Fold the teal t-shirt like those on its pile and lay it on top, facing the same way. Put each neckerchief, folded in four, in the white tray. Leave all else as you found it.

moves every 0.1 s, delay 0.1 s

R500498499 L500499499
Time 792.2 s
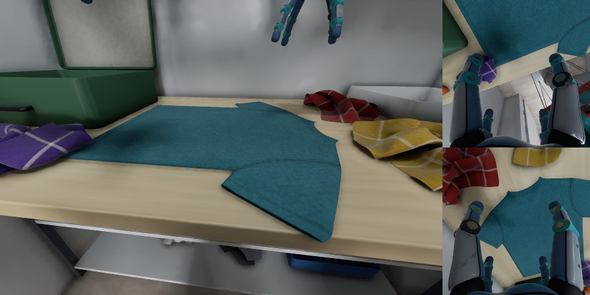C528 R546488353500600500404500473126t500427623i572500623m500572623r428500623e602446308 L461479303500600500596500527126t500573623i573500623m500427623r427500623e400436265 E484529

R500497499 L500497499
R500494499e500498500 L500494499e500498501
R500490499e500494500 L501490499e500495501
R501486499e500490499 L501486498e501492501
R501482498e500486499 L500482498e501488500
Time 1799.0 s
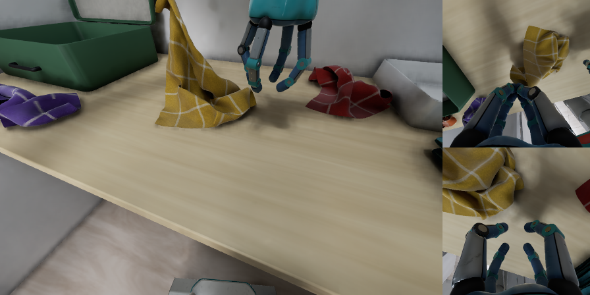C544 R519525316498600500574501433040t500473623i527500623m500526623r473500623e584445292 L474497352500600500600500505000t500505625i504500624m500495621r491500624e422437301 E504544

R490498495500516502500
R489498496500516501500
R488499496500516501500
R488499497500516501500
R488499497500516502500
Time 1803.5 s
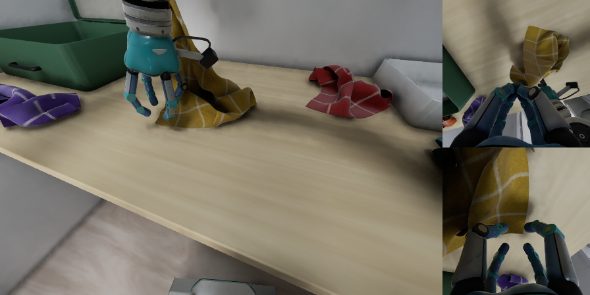C544 R470541321483599503425489435040t500473623i527500623m500526623r473500623e542464291 L474496352500600500600500505000t500505625i504500624m500495621r491500624e422437301 E504544

R499509500e498512499
R500508500e499508499
R500505499
R500503499
R500502499
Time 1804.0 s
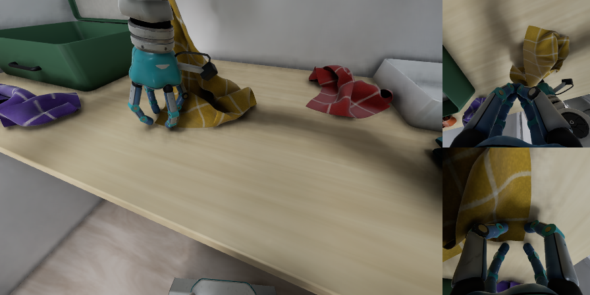C544 R470545321483599503425489435040t500473623i526500623m500526623r473500623e541469291 L474496352500600500600500505000t500505625i504500624m500495621r491500624e422437301 E504544

hold
hold
Rt500504500i497500501m500495500r505500500
R501501500
Rt500504500i497500501r505500500
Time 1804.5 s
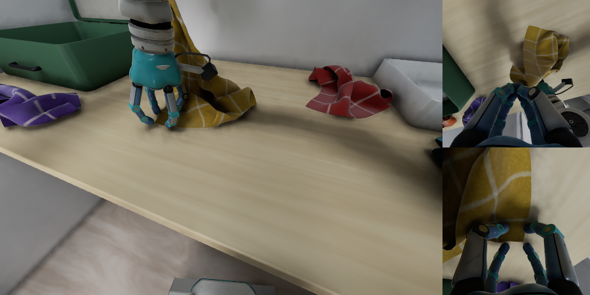C544 R470545321483599503425490435036t500475623i524500622m500525623r475500623e541469291 L474496352500600500600500505000t500505625i504500624m500495621r491500624e422437301 E504544

R501501500t500504500i497500501m500495500r505500500
R501501500t500504500i497500501m500495500r505500500
R501501500t500504501i497500501m500495500r505500500
R501501500t500504501i497500501m500495500r505500500
R501501500t500504500i496500501m500495500r505500500
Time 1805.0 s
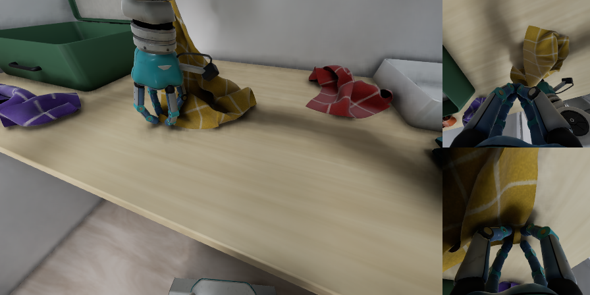C544 R471545321483599503425490435023t500482623i518500623m500518623r482500623e542469291 L474496352500600500600500505000t500505625i504500624m500495621r491500624e422437301 E504544

R501501500t500505500i496500500m500495500r505500500
R501501500t500505500i496500500m500495500r506500500
R502501500i496500501m500495500r506500500
Rt500504501i496500501m500495500r506500500
Rt500504501i496500501m500494500r506500500
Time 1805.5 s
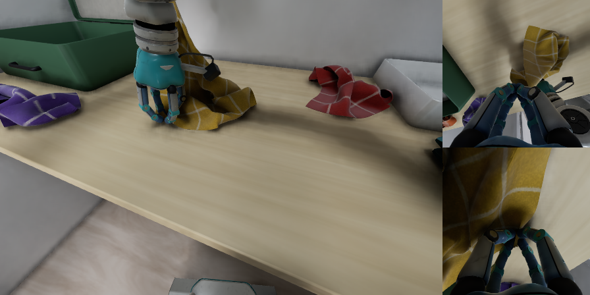C544 R471546322483599503425490435009t500489623i511500623m500511624r490500624e542469291 L474496352500600500600500505000t500505625i504500624m500495621r491500624e422437301 E504544

Rt500505500i495500500m500494499r506500499
R500501499i494500500m500493499r509500501
Rt500501499i493500500m500490501r510500500
Ri498500499m500490500r507500499
Rt500504498i495500497m500488497r508500496
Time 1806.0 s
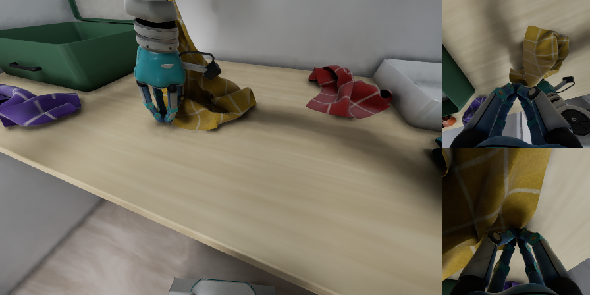C544 R471545322483599504425490435005t500491624i508500625m500509628r491500628e543469291 L474496352500600500600500505000t500505625i504500624m500495621r491500624e422437301 E504544

Rt500514493i480500487m500475483r527500485
Rt500524484i468500474m500463467r541500469
Rt500528477i462500462m500456453r548500455
Rm500458455
Rt500524480i465500466m500458457
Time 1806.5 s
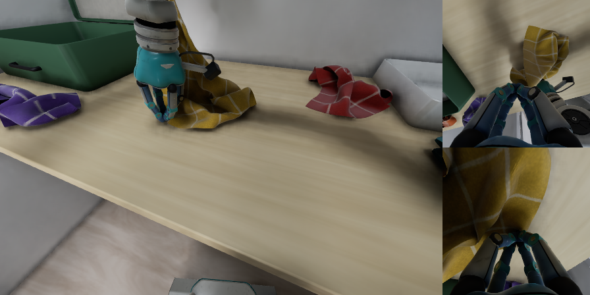C544 R471545322483598504425489435000t500496621i504500622m500507627r493500628e543469291 L474496352500600500600500505000t500505625i504500624m500495621r491500624e422437301 E504544

hold
R501498498
R502494498i464500465
R504487497t500523481i465500466m500459459r544500458
R506481496t500518487i471500476m500465470r538500470
R508479496501496499500t500512493i479500485m500473481r529500481
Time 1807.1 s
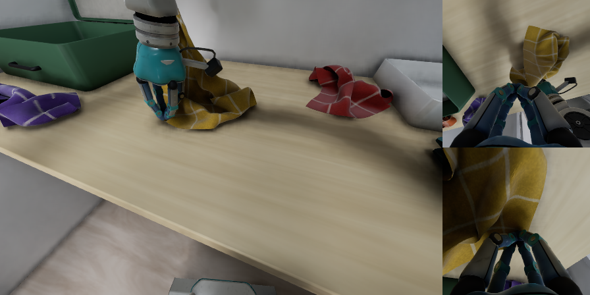C544 R472543321483599503425489435000t500496621i505500623m500507627r494500627e544467292 L474496352500600500600500505000t500505625i504500624m500495621r491500624e422437301 E504544

R510479496501491498500t500511493i480500486m500474482r528500482
R513479496501489497500t500511493m500474482
R515480495501488497500
R517480495501487497500
R519482495502487496500
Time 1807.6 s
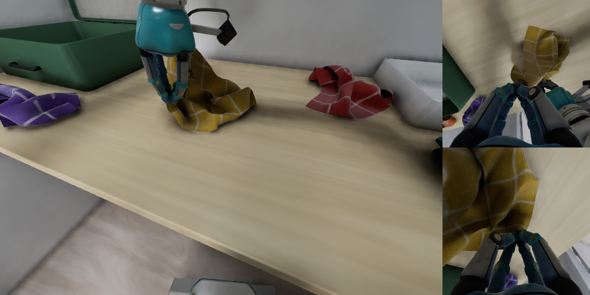C544 R479532320486599503436493424000t500495622i505500623m500508627r493500627e551458293 L474496352500600500600500505000t500505625i504500624m500495621r491500624e422437301 E504544

R520484495502488497500
R519487495501490497500
R516490496501492497500
R512493496501494498500
R507496497500496499500
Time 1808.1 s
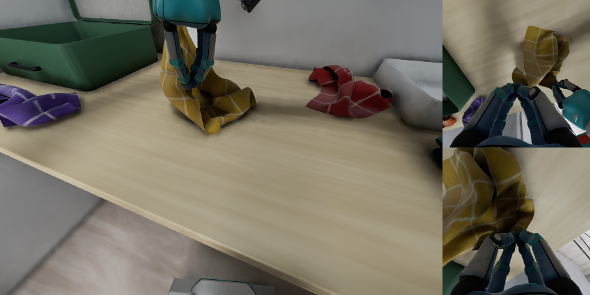C544 R489525317492600503453499412000t500495622i505500623m500507627r493500627e560451294 L474496352500600500600500505000t500505625i504500624m500495621r491500624e422437301 E504544

R503498499
hold
hold
hold
hold
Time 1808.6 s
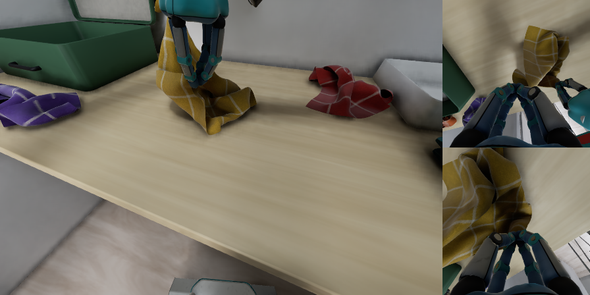C544 R491524317492600503456499410000t500495622i505500623m500507627r493500627e562450294 L474496352500600500600500505000t500505625i504500624m500495621r491500624e422437301 E504544

hold
R503496499501498500500 L500497498501497499500
R506493500502496500500 L499495496502494499500
R509490501502494500500 L499493494502491499500
R512489500502492499500 L499492493503488498500
R515486501503490499500 L499491493504486497500
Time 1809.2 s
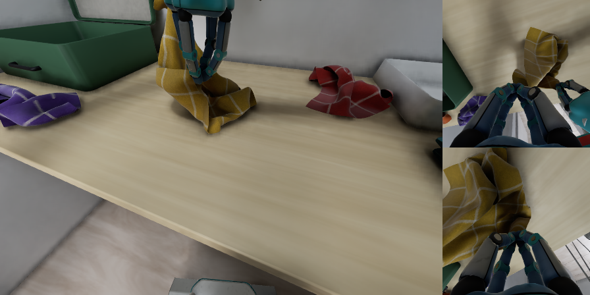C544 R493522317492600504461501408000t500495622i505500623m500507627r493500627e564449294 L474495351501600502599499513000t500505625i504500624m500496621r491500624e420435300 E504544

R515484501504489499500 L499489491504485497500
R516484502504489499500 L498488491504485497500
R516484502503489498500 L498488491504485497500
R515483501503489498500 L498488491504484497500
R514482501503489499500 L498488491504484498500
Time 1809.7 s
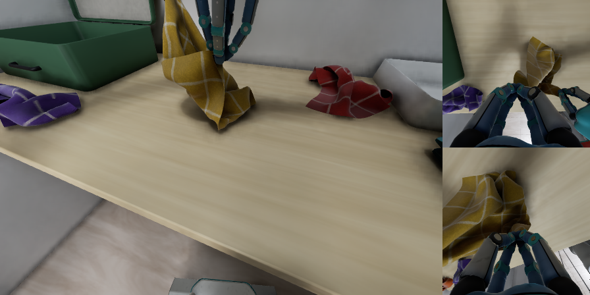C544 R502514319493599509480508402000t500495622i505500623m500507627r493500627e573443293 L473490347505599511591491540000t500505625i504500624m500496621r491500624e413430296 E504544

R515482501503489499500 L498487491504485498500
R515482501503489499500 L498488490504485497500
R513481500504489499500 L497487490504485496500
R513481500504489498500 L496486490504486495500
R514481500505490498500 L496485490505486494500e488487487
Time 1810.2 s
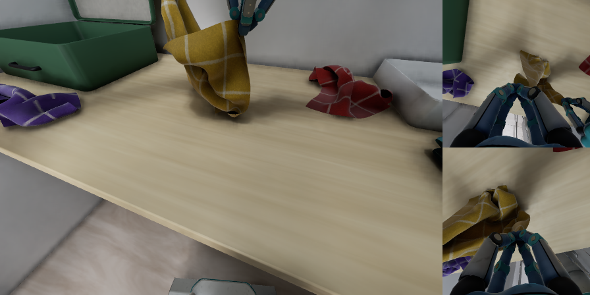C544 R509505320493599514501514401000t500495622i505500623m500507627r493500627e581438290 L471484343506598520575482564000t500505625i504500624m500496621r491500624e408423292 E504544

R513481500506491498500 L496485489505486493500
R513479500507491498500 L496484488504486493500
R512479500508491497500 L496483488504486493500
R513479500508492497500 L496483489505486493500
R513478500508492498500 L496483489505486493500
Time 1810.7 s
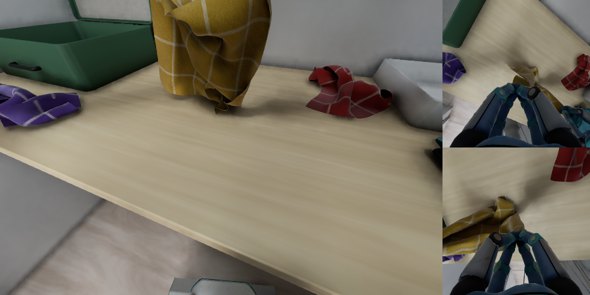C544 R517495321494597524520525405000t500495622i505500623m500507627r493500627e589431286 L469476338511594531552468579000t500505625i504500624m500496621r491500624e401417284 E504544

R512478499508492498500 L496483489504486493500
R512478499508492497500 L497483489504487493500
R511477500508492497500 L497484490505487493500
R511477500508492498500 L497484491505486493500
R511477499508492498500 L498485491504486492500
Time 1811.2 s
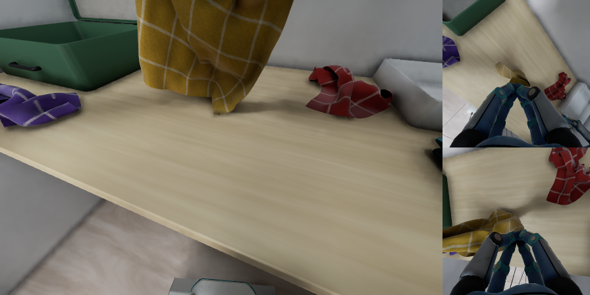C544 R524483321493592538535538414000t500495622i505500623m500507627r493500627e596426280 L467467333514589543525455586000t500505625i504500624m500496621r491500624e395413277 E504544

R510476498508492497500e512489487 L498486492504487491500
R509476498508492497500e511489487 L498486493504489490500e492494487
R508476498508493498500e511491487 L498486493504489489500
R508475499509494498500 L499486493504489489500
R507475498510495498500 L499487494504489489500
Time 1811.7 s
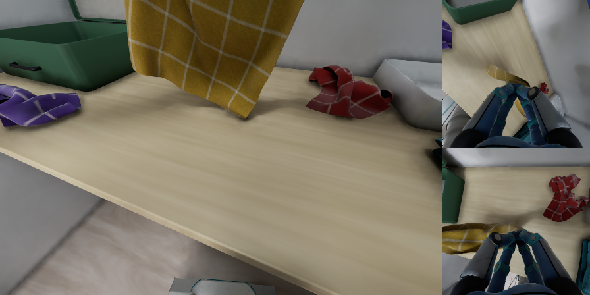C544 R529470321491586550549548427000t500495622i506500623m500507627r494500627e603420273 L466460329518583553496447584000t500505624i504500624m500496621r491500624e391410270 E504544

R506474498510495498500 L499487494504489488500
R506474498510495498500 L500487494504489489500
R506476498510495498500 L501488495503490490500
R505478498508496498500 L501490496503491491500
R503482499506497499500 L500492497503493493500
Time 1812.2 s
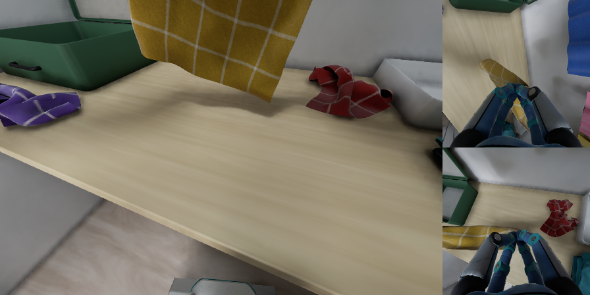C544 R533457321489575565558558443000t500495622i506500623m500508627r494500627e609417267 L466453327522575563467445577000t500505625i504500624m500496621r491500624e387409266 E504544

R502487499505498499500 L500494497502495495500
hold
R501497499501499500500 L500498499500499499500
hold
L500499499
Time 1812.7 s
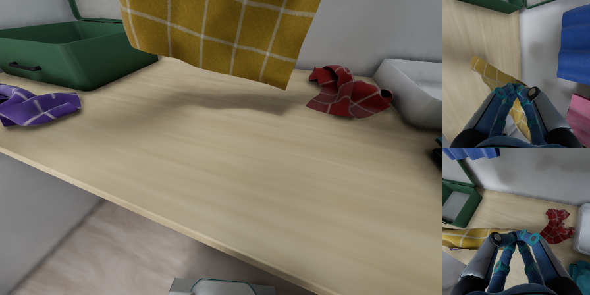C544 R534451321487571570560561449000t500495622i506500624m500508627r494500627e610416264 L466451326523571567457446572000t500505625i504500624m500496621r491500624e386409264 E504544

hold
E500493
E500470
E500439
E500412
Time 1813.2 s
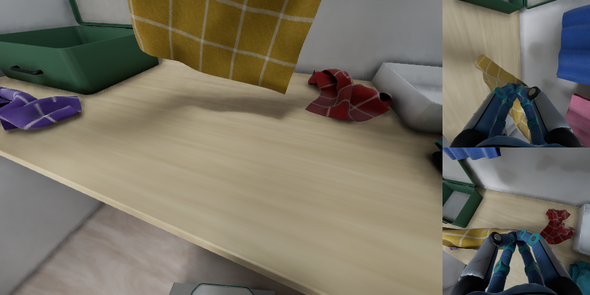C542 R534452321487571570561561449000t500495622i506500624m500508627r494500627e611416264 L466452325523571567457446572000t500505625i504500624m500496621r491500624e386410264 E504542

E500402
E500413
E500442
hold
hold
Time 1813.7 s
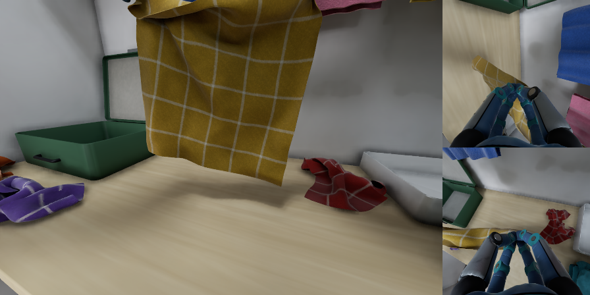C516 R533462318487571570561561449000t500495622i506500624m500508627r494500627e610427262 L466462322523571567456446572000t500505625i504500624m500496621r491500624e386420261 E504516

hold
hold
hold
hold
hold
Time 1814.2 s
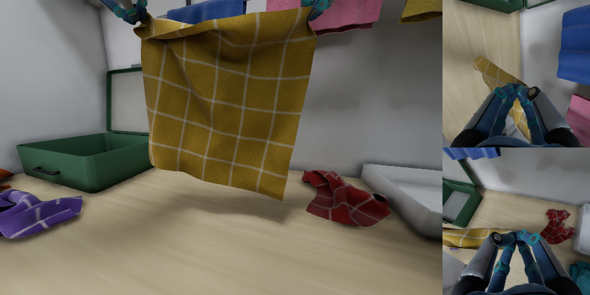C514 R533463318487571570561561449000t500495622i506500624m500508627r494500627e610428262 L466463322523571567456446572000t500505625i504500624m500496621r491500624e386421261 E504514

hold
hold
hold
hold
hold
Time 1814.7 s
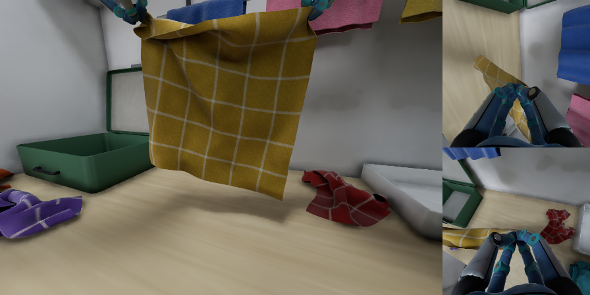C514 R533463318487571570561561449000t500495622i506500624m500508627r494500627e610428262 L466463322523571567456446572000t500505625i504500624m500496621r491500624e386421261 E504514

hold
hold
hold
hold
E508489
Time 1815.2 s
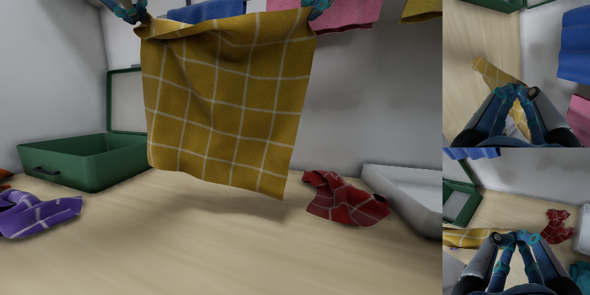C514 R533463318487571570561561449000t500495622i506500624m500508627r494500627e610428262 L466463322523571567456446572000t500505625i504500624m500496621r491500624e386421261 E504514

E524468
E538448
E540444
E528461
hold
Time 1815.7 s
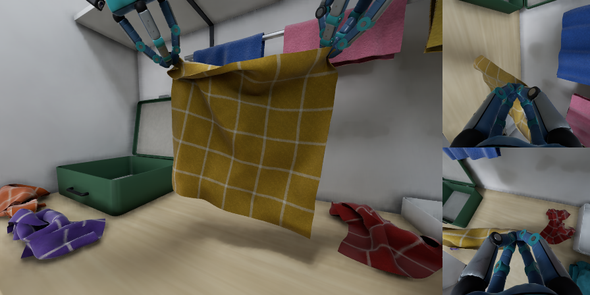C504 R545467314496571571554561442000t500495622i506500624m500508627r494500627e614432248 L478467326531571564466446577000t500505625i504500624m500496621r491500624e392425275 E511504

hold
hold
hold
hold
hold
hold
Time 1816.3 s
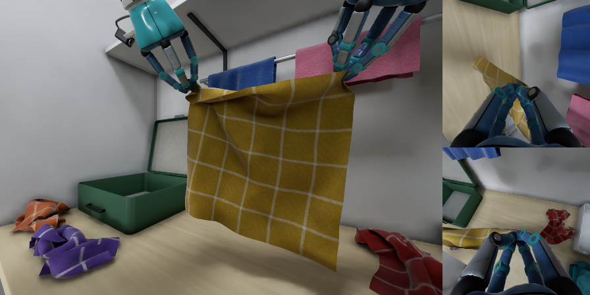C500 R549469312499571571551561440000t500495622i506500624m500508627r494500627e615433243 L483469328534571562470446578000t500505625i504500624m500496621r491500624e394427280 E514500

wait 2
R499500495499500500500 L499500496499500500500
R499502491498500500500 L497502491498500501500
R499503486497500500500 L495503486498500501500
R499504481496500500500e502496493 L494504483497500502500
R498506478496500500500e502495492 L493506480496501502500
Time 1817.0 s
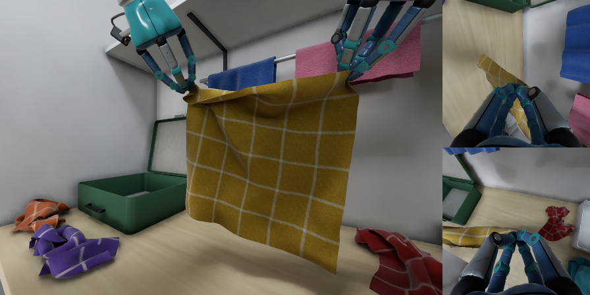C500 R549470308499573569551559438000t500495622i506500624m500508627r494500627e615433242 L482470324533573560470447580000t500505625i504500624m500496621r491500624e393427280 E514500

R498507476495500500500 L493507478496501502500
R499507476494500500500 L493507478495500503500
R499507476495500500500 L493507478495500503500e497497494
R499507478495500500500 L494507480496500502500e496497493
R498506481495500500500 L494506482496500502500
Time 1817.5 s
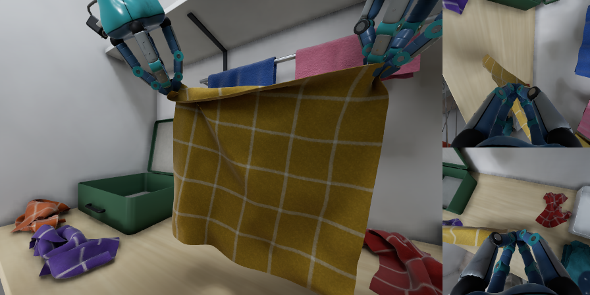C500 R548475296499579562551554433000t500495622i506500624m500508627r494500627e617432238 L478475313530579554473453584000t500505625i505500624m500496621r491500624e390426277 E514500

R498504485 L495504486
R499502489498500500500 L497502490498500501500
R500501494 L499501494
hold
hold
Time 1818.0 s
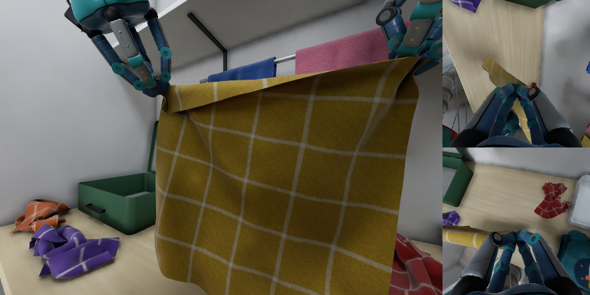C500 R547477289499582558551550430000t500495622i506500624m500507627r494500627e617431237 L476478306528582550474456586000t500505625i505500624m500496621r491500624e389426275 E514500

hold
hold
E496507
E486528
E472555
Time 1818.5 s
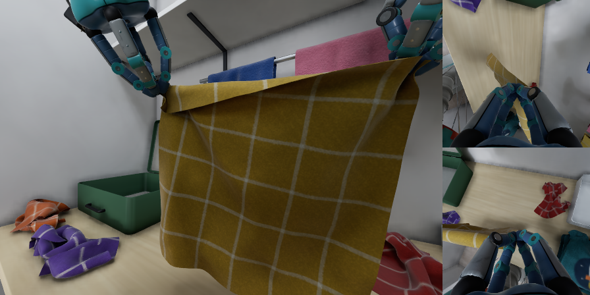C500 R547477289499582557551550430000t500495622i506500624m500507627r494500627e617431237 L476478306528582550474456586000t500505625i505500624m500496621r491500624e389426275 E514500

E463573
E465570
E477547
hold
hold
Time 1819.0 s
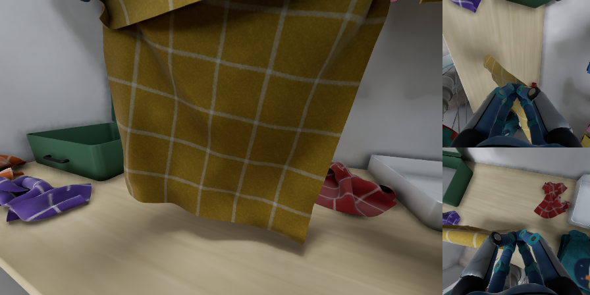C518 R537470295490582557561550439000t500495622i506500624m500507627r494500627e614424254 L464470301520582554461456581000t500505625i505500624m500496621r491500624e383418257 E505518

hold
hold
hold
hold
hold
